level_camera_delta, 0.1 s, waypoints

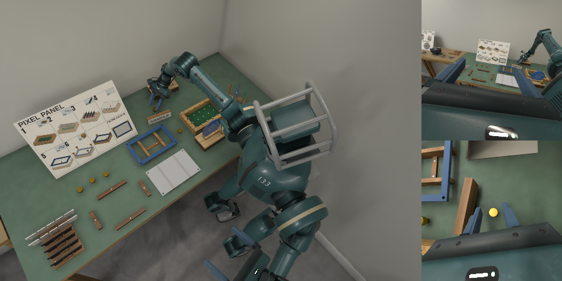R -218 1115 900, -38 80 -46, -77 1 64, 44. L 92 763 133, -76 7 65, 65 13 75, 110. Base. Camera 1157, 7 85 53, 100 -8 0

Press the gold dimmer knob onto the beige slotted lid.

R500516500500500500500 L500500500 B500500500
